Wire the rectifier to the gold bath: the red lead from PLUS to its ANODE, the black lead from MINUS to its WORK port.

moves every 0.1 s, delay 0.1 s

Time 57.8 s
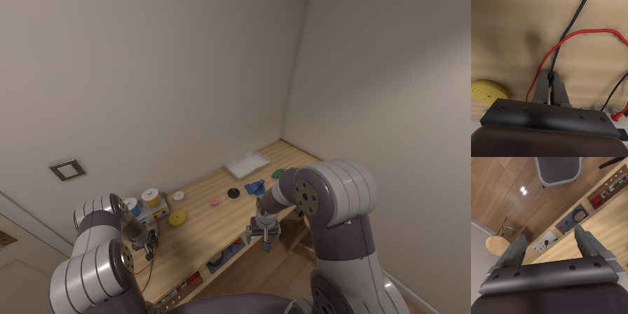C537 R532664326500600499400500492094e543548291 L400710341489597520412500452011e422590308

L505487516500498499500
L505487518500498500500
L505486518
L506489524501498500500
L509495540501495500500
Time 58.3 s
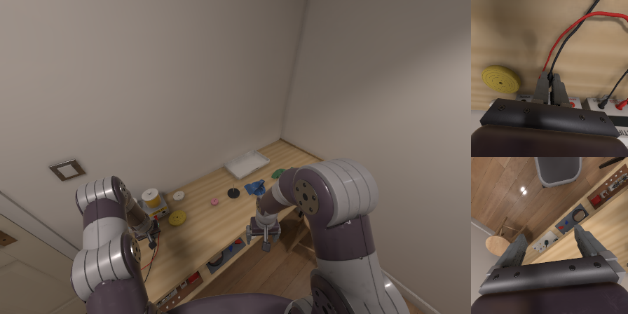C537 R532664326500600499400500492094e543548291 L402703349489597520413501450011e422582315

L511503552500493501500
L508509555500492502500
L506513546502492501500
L503511530502494501500
L501506517502496501500
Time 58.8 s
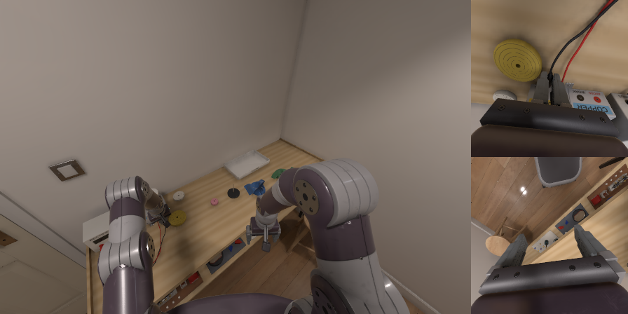C537 R532664326500600499400500492094e543548291 L405706371487597518419500441011e429592325

L500501507
L501499502501499500500
hold
hold
L499500501
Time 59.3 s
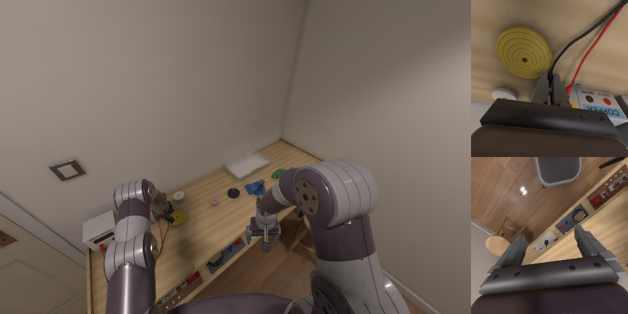C537 R532664326500600499400500492094e543548291 L406708376485597519422500438011e430596327

L497501503500499500500
L496500504
L496499505
L496498505
L496498505
